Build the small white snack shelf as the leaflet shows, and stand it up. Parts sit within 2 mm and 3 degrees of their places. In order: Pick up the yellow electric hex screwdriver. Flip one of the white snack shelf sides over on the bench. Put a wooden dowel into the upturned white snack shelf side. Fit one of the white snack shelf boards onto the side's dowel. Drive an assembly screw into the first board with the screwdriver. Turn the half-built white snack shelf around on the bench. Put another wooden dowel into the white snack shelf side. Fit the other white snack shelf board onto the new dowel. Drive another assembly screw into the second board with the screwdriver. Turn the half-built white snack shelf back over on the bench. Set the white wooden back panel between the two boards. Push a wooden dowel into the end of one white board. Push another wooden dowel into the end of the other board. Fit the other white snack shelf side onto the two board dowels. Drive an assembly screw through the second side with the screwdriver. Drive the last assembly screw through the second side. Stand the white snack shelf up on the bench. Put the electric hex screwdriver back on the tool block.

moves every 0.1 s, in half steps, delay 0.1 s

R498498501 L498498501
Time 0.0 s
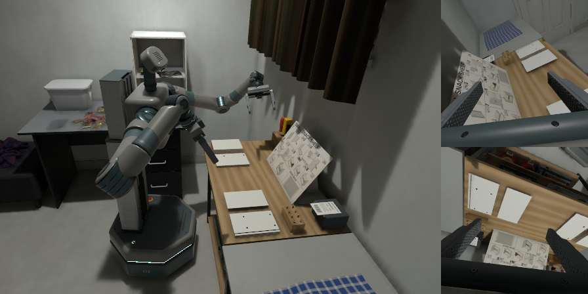C530 R495652502547587516463502593128e421634430 L564646616507546411402521503128e506674707

R498494501 L498496501
R498486501e506492501 L498486501e500488497
R497474502e503476500 L497474502e499476498
R497462502e500460500 L497460502e500462500
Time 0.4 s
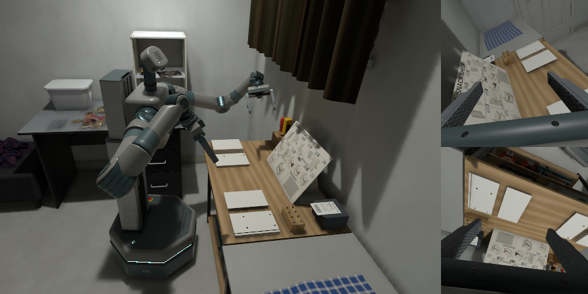C530 R495650502546587517463502593128e422634430 L564645616507546411402521503128e506674707

R497448502e508456501 L497450502e502452499
R498438501e523460501 L498438501e505444497
R498438501e527462500 L498438501e505444497
R498444501e520460501 L498442501e503446498
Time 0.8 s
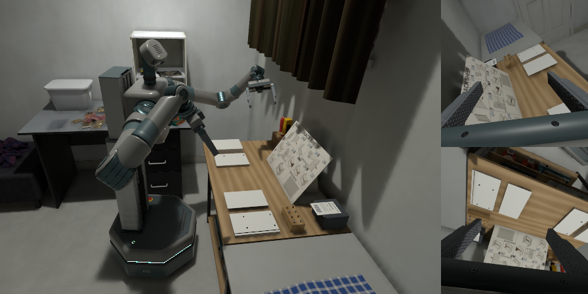C530 R495641502547587516463502593128e422626430 L564636616507546411402521503128e507666707

R497448502e510456500 L497448502e502450499
R497450502e504454499 L497450502e500452500
R497450502e507456500 L497450502e500452497
R498448501e506452501 L498448501e500450497
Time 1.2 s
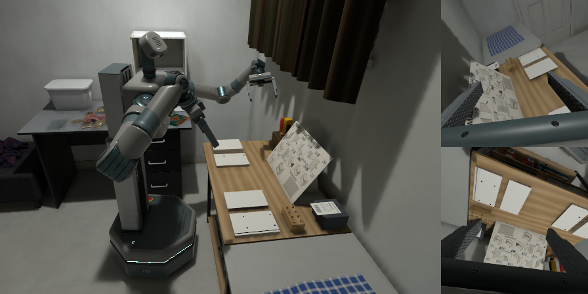C530 R495632502546587517463502593128e424618430 L564627616507546411402521503128e507656707

R498448501e503450500 L498448501e500450497
R498446501e503450500 L498448501e502450499
R497450502e506456501 L497452502e502454499
R497454502e506460501 L497454502e502456499
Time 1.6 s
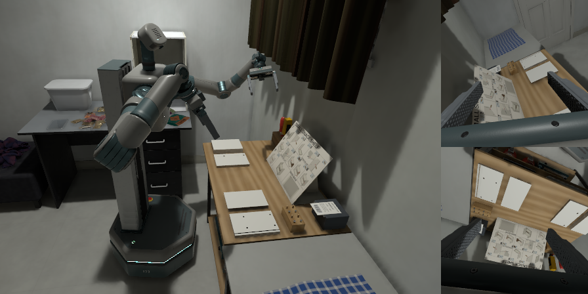C530 R495623502546587517463502593128e424609430 L564617616507546411402521503128e507647707

R497458502e504460499 L497458502e499460498
R498456501e503456500 L497454502e499456498
R498452501e503452500 L497450502e500452497
R497448502e504452499 L497448502e500450497
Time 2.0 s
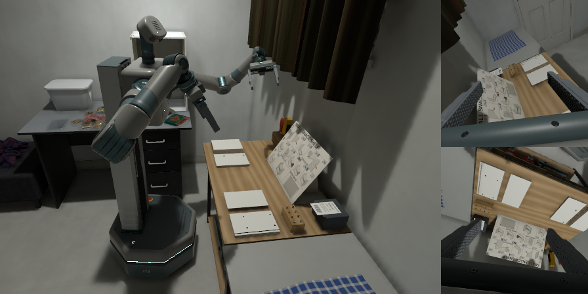C530 R495615502546587517463502593128e424601430 L564610616507546411402521503128e507639707

R497448502e500448500 L498450501e500450497
R497456502e487442499 L498456501e497454500
R498468501e486452500 L498468501e497466500
R497482502 L497482502
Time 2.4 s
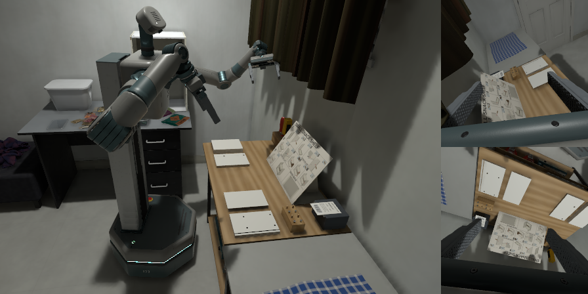C530 R495607502546587516463502593128e423591430 L564601616507546411402521503128e507630707

hold
R498496501
hold
hold
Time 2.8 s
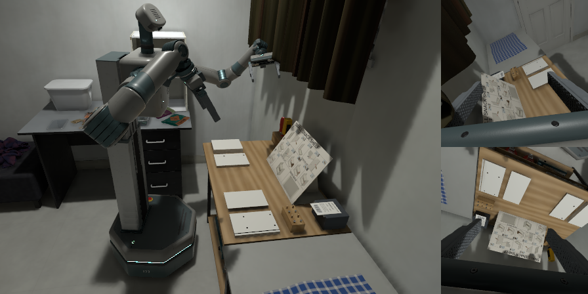C530 R495605502546587517463502593128e421588430 L564600616507546411402521503128e506628707

hold
hold
B498499504
B492498515
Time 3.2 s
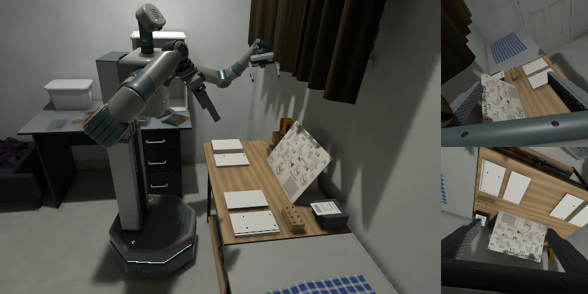C530 R495605502546587517463502593128e421588430 L563600616507546411402521503128e506628707

B485496529
B478494541
B473492552
B468490561
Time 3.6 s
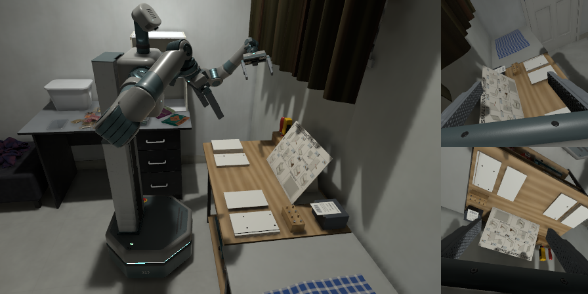C530 R497605510545587521454502589128e428587430 L554600630515546412402521494128e491628714

B465488568
B463488572
B462488574
B462488574
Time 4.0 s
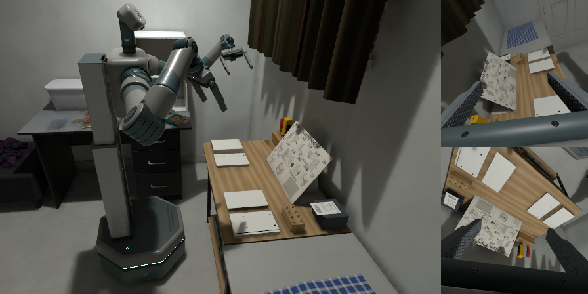C530 R497605526539587530436502577128e446588434 L528600657534546418406521473128e451628725

B464488571
B467489564
B472491556
B477493546
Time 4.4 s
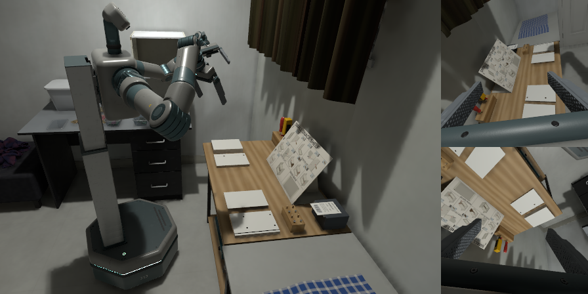C530 R494605544532587538420502561128e468588445 L494600678551546427414521453128e399628727

B483495534
B489497521
B496499509
B499498509
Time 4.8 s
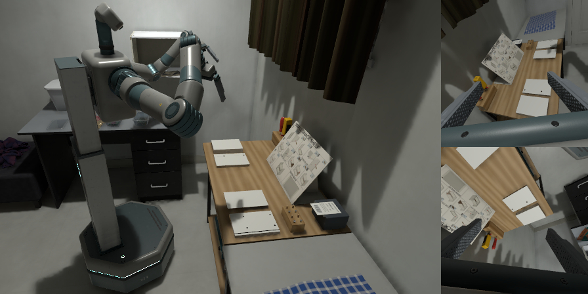C530 R492605550529587540416502555128e474588449 L483600683557546431418521447128e384628725

B500495519
B499492534
B498490546
B497488556
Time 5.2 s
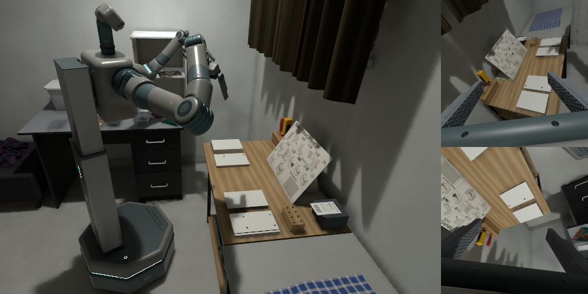C530 R495605558525587542412502548128e481588454 L476600690561546436422521441128e377628724

B497485564
B497484570
B497483573
B497483574
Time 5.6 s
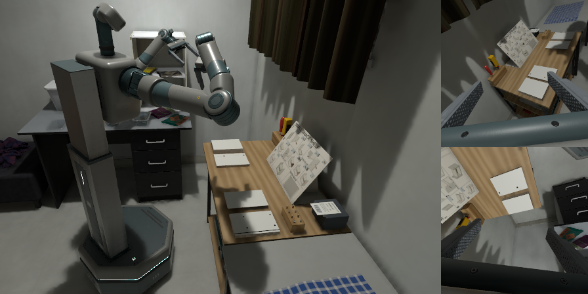C530 R498605579517587546405502530128e504588473 L453600705573546449435521427128e350628719

B498484572
B498486567
B498487560
B498489551
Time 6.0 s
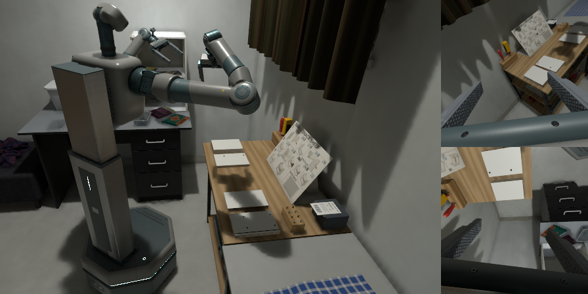C530 R497605602506587549400502509128e526588500 L427600715582546466452521415128e322628707

B498491539
B499494526
B499497513
hold
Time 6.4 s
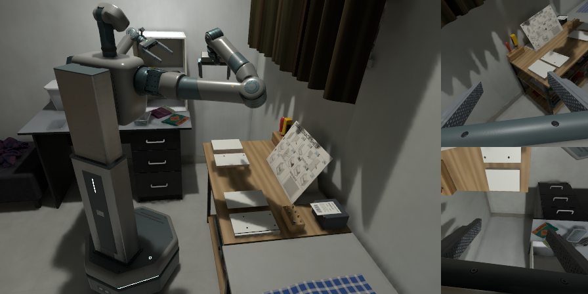C530 R495605613501587549400502498128e536588519 L413600718585546475462521410128e307628697

hold
hold
hold
hold
R537520511493486490460
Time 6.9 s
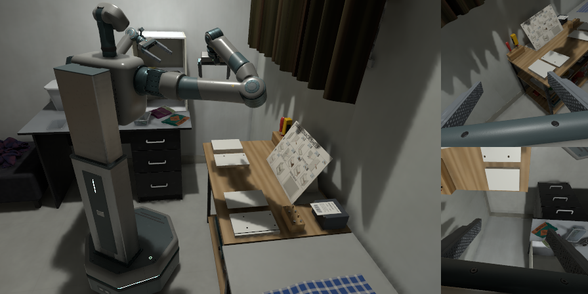C530 R495605613501587549400502498128e536588519 L412600718585546475462521410128e307628697

R577540522488472479460
R605556531484462470460
R613558535483458465487
R616556536484456463500
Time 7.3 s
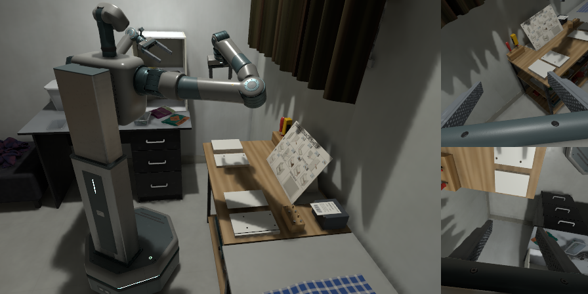C530 R506611616503590544402511484076e535587517 L412600718585546475462521410128e307628697

R616554536485454462500
R616552536486452459500
R616550536486450459500
R617550538483448458500
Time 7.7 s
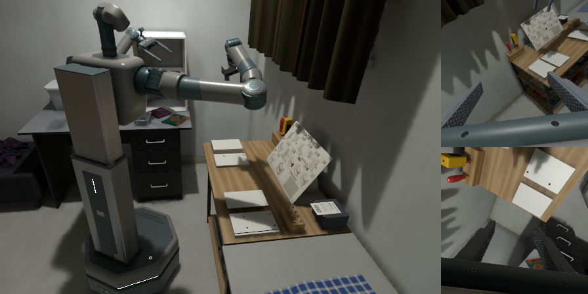C530 R529622624514592537418531452075e537592523 L413600718585546475462521410128e307628697

R618550539481448459500
R617554538480448461500
R617554538480450461500
R614554537476450463500
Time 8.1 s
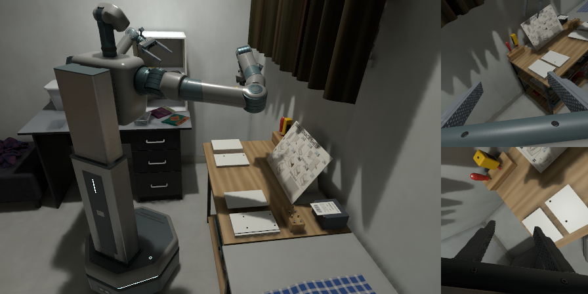C530 R548631630522592533443540428075e538598528 L413600718585546475462521410128e307628697

R613554535475452464500
R610558535473454468500
R610560535472456471500
R607564534470458475500
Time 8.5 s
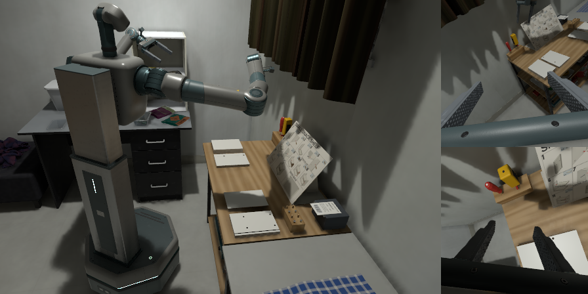C530 R569641637532591527475536410075e539605537 L413600718585546475462521410128e307628697

R606566533469460477500
R602570533468464483500
R600572530468470489500
R595574531469476495500
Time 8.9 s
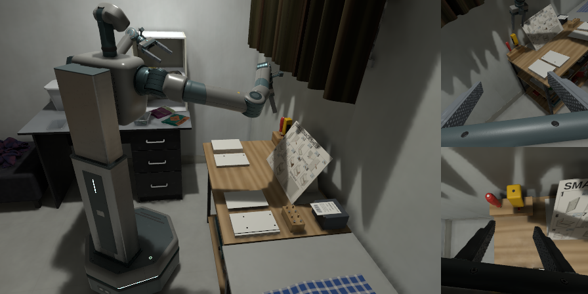C530 R588654643538591519503519402075e539612550 L413600718585546475462521410128e307628697

R588572528470480499500
R560550519480488499500
R527522510489494498500
R506502501
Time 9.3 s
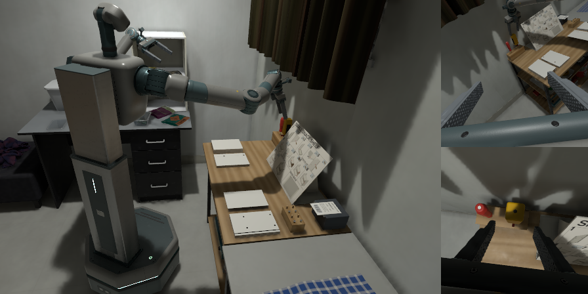C530 R604667648536593507516502401075e537615569 L413600719585546475462521410128e307628697

hold
hold
hold
hold
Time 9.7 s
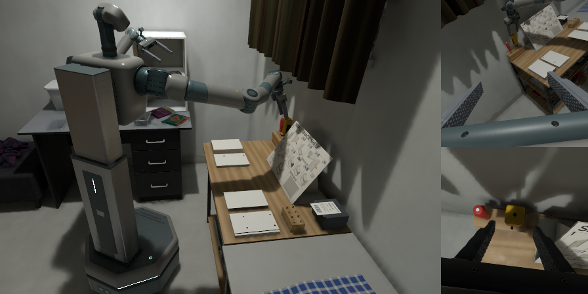C530 R605667648537593506517500401075e537615571 L412600718585546475462521410128e307628697

R496496501
R493494500
hold
hold
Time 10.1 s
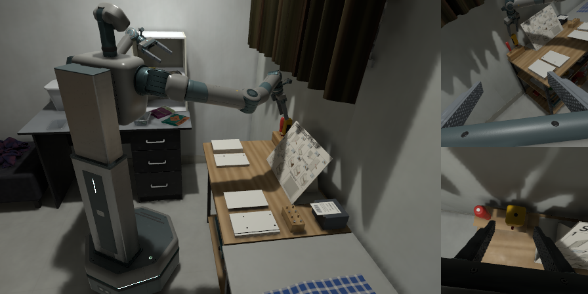C530 R605667648537593506517500401075e537616571 L413600718585546475462521410128e307628697

R497496500
hold
hold
R507518500
R518542502500498500500
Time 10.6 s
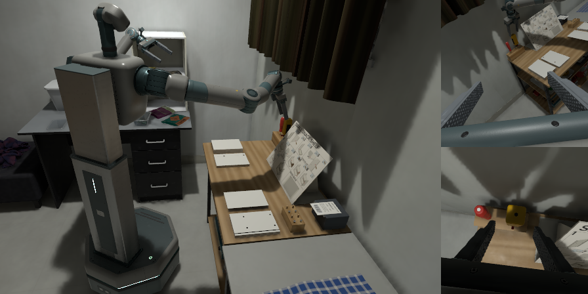C530 R605667649537593506517500401075e537615571 L413600718585546475462521410128e307628697

R526562502
R527566503
R525568504
R525566504
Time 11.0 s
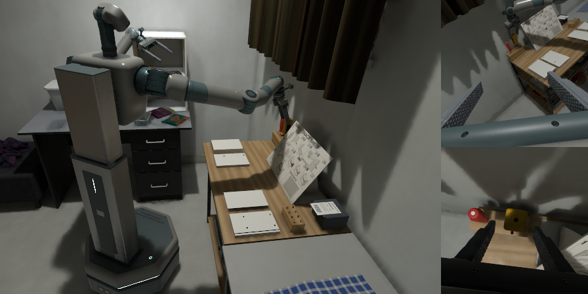C530 R609677649536593506517500402075e536618575 L413600718585546475462521410128e307628697

R525566504
R524562503
R516542501
R506518498
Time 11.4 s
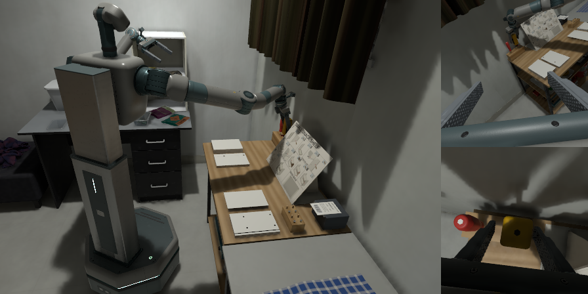C530 R614690650536593506517500402075e533622582 L413600718585546475462521410128e307628697

hold
hold
R496496498
hold
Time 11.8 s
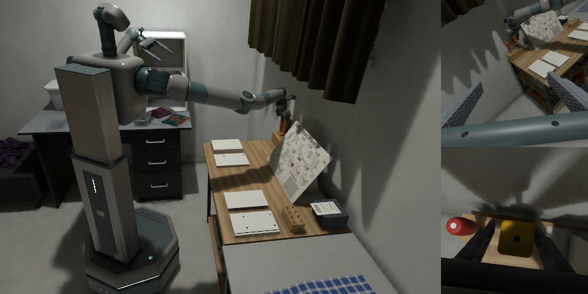C530 R616692650537593507518500402075e532622584 L413600718585546475462521410128e307628697

hold
R496496498
hold
hold
hold
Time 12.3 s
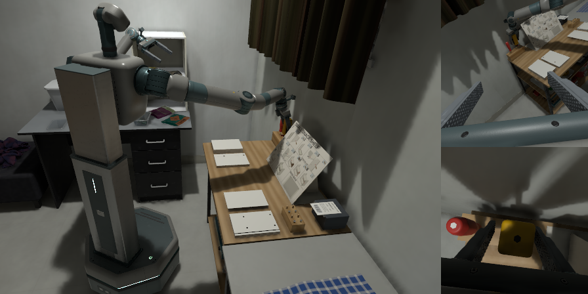C530 R616692650537593506517500402075e532622584 L413600718585546475462521410128e307628697

R496496498500500500460
R496496498500500500460
R496496498500500500460
R496496498500500500460
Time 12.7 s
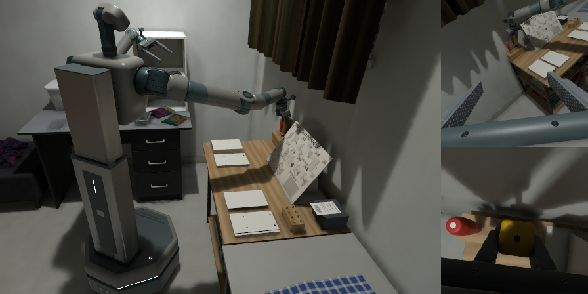C530 R616692650537593506517500402042e532622583 L413600718585546475462521410128e307628697

R496496498500500500490
R496496498500500500490
R496496498500500500490
hold
R496490498
R496464498
R496434498
R496410498
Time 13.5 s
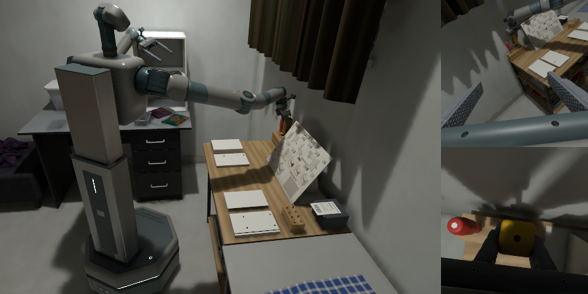C530 R616690650537593506517500402042e532622583 L413600718585546475462521410128e307628697

R492404499500496497500
R474410501498484494500
R453418503496468488500
R425430504496454483500
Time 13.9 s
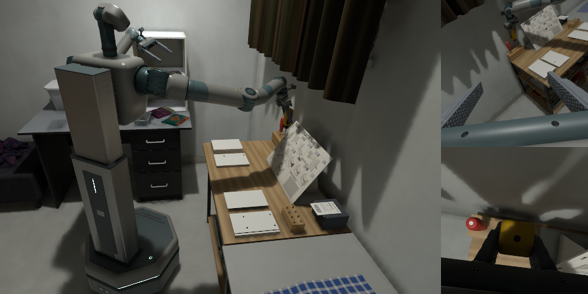C530 R613674650539592508523499403042e535616578 L412600718585546475462521410128e307628697

R400438504496446483500
R383442504496448491500
R377444506499454498500
R375446507501460509500
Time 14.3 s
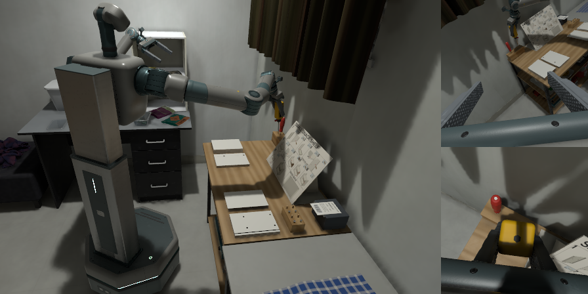C530 R596663651543588518551493414042e539614561 L413600718585546475462521410128e307628697

R373448507502466516500
R371448505503470522500
R370446506503472525500
R370444503502472530500
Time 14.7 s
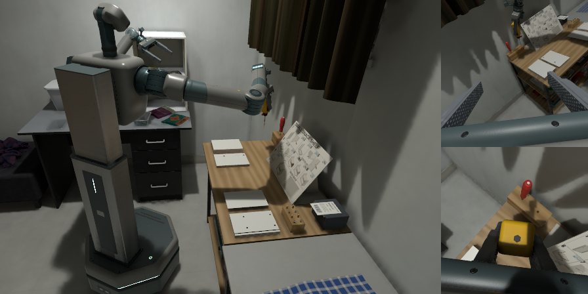C530 R574655653530591527568500427042e540610552 L413600718585546475462521410128e307628697

R367444503501472536500
R366444504501474543500
R365444502499474547500e499506530
R362442502496472554500
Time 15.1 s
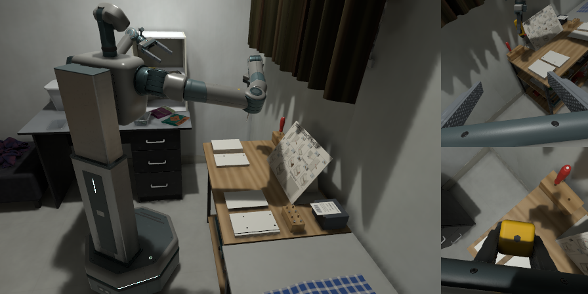C530 R551646653504595531577516438042e540607551 L413600718585546475462521410128e307628697

R362440502494470558500
R361438500493470563500
R365438500494470565500
R403454497496478549500
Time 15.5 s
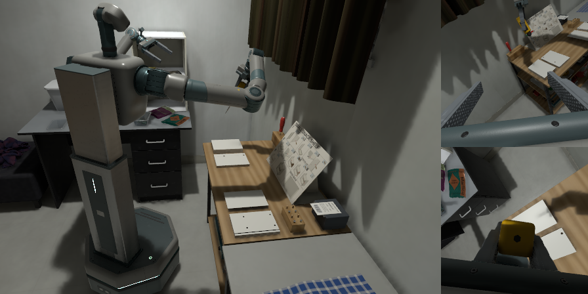C530 R527636653466591525576542451042e540609558 L413600718585546475462521410128e307628697

R447474498
hold
R494494499
hold
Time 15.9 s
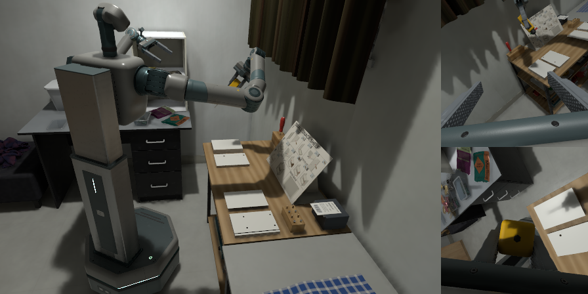C530 R518632653450584520572554456042e539611563 L413600718585546475462521410128e307628697

hold
B498499494
B493496481
B487493466
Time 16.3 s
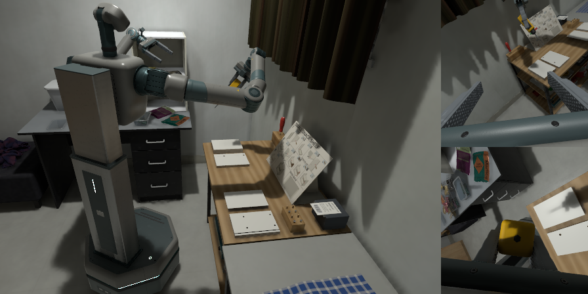C530 R520632649450584521571553454042e539611558 L416600717585546472460521411128e311628698

B482491453
B478489443
B475487435
B473487430
